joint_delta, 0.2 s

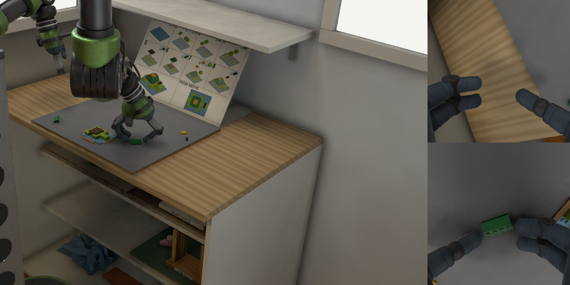R joints -42 -5 82 -38 -79 -69, 392 -27 12, 11 14 -98, -53 85 7, 37, tips 0 -28 129, 12 27 131, -12 27 130. L joints 21 -17 115 20 -102 32, 401 311 142, 45 21 -87, -47 -77 -43, 38, tips 0 28 130, 12 -27 131, -12 -27 130. Torso joints 741. Base. Camera -642 -1063 779, 71 53 -46, 62 -78 8

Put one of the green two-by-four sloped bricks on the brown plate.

R500502493501505502501t500499502i500499500m500500499 L500500500500500500501t500500500i500500500m500500500 B500500500
